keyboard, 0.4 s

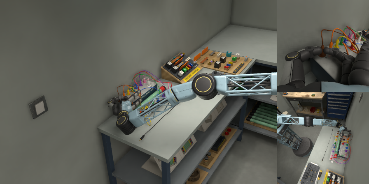R -183 985 1540, -18 0 98, 98 -1 18, 3, tips 0 -15 159, 30 123 158, 0 11 161, -30 126 155. Base. Camera 1099, -4 52 85, 100 7 0

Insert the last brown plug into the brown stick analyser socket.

> f1 z20 thumb 0 -28 13 index 0 3 -3 middle 0 40 21 ring 0 -3 2
